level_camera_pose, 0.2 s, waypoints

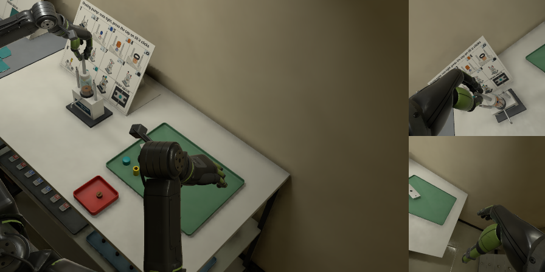R 61 789 558, 0 100 0, 76 0 65, 96, tips 15 -12 123, 21 106 124, 4 106 125, -13 107 122, -28 104 102. L -315 949 1198, 0 100 0, -65 0 -76, 3, tips 15 -37 124, 24 -55 125, 6 -56 125, -10 -43 56, -22 -42 51. Base. Camera 2017, 8 74 67, 99 -11 0
R515697390500600500576500565096t500500500i500500500m500500500r500500500l500500500 L421737549500600500435500424003t500500500i500500500m500500500r500500500l500500500 B500500500

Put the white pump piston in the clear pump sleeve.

L421739549500600500435500424000t500490497i499505498m500504498r499500500l501501500
